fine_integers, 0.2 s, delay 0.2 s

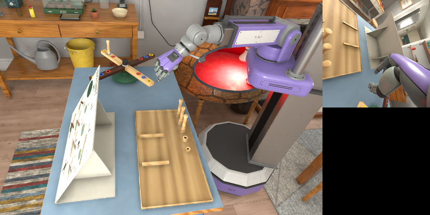R 572 392 193, 35 -18 -92, 47 89 0, 13, tips 15 25 122, 15 70 123, 6 36 87, -8 31 78, -18 32 71. Camera 427 1177 730, 13 -73 -67, -97 -24 8
57188,39171,19295,6574,26629,-1335,1293,1480,2500,12188,1523,6955,12298,618,3631,8732,-822,3131,7796,-1820,3212,7050

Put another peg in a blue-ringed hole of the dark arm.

48741,45499,17956,6217,26780,-1235,1271,1436,2477,12214,1519,6948,12298,535,3631,8686,-827,3119,7812,-1795,3263,7071
